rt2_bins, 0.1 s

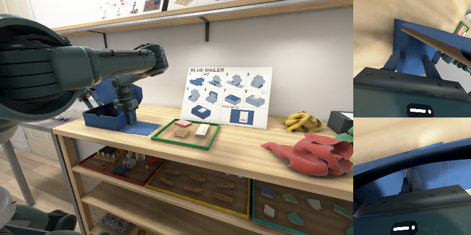R 506 -36 16, 13 0 -99, 0 -100 0, 2. L 487 162 84, 1 -60 -80, 0 -80 60, 60. Base. Camera -132 -590 321, 86 39 -34, 40 -91 -3

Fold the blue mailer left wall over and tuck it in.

0 128 128 128 128 128 128 255 129 126 125 153 124 130 140 128 128 128
